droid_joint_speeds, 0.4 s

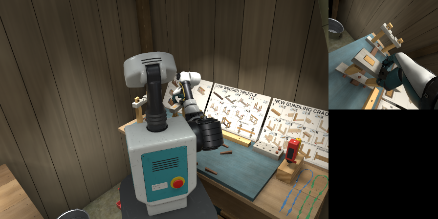R joints 61 11 60 28 -89 -47, 680 -277 259, 12 -12 -99, 72 69 0, 34, tips 16 22 124, 24 71 125, 6 71 125, -10 43 56, -22 41 51. Torso joints 422. Base. Camera -654 102 960, 87 -18 -47, -23 -97 -7

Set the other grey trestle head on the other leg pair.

[-0.10, -0.01, -0.02, 0.01, 0.12, -0.04, 0.80, 0.000, 0.000, 0.000, 0.000, 0.000, 0.000, 0.000, 0.000, 0.000, 0.000, 0.000, 0.000, 0.000, 0.000, 0.000, 0.000, 0.000, 0.000, 0.000]
